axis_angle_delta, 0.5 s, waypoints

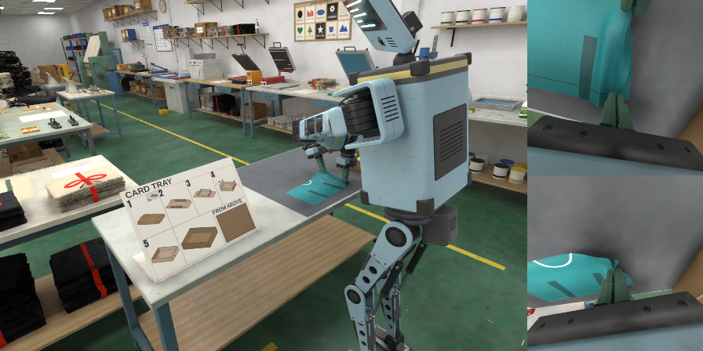R 440 -97 852, -43 -3 -90, 9 -100 -1, 2. L 319 -116 829, 3 3 -100, 8 -100 -3, 2. Base. Camera -525 1073 1474, 71 -58 -40, -64 -76 -5

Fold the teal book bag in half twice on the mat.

right position: -0.2 0.1 0.8; rotation: -0.94 -0.33 0.09 0.2; gripper: 0.0
left position: 0.1 -1.4 -0.2; rotation: -0.87 0.49 0.11 0.3; gripper: 4.5
base: 0.0 -0.1 0.0
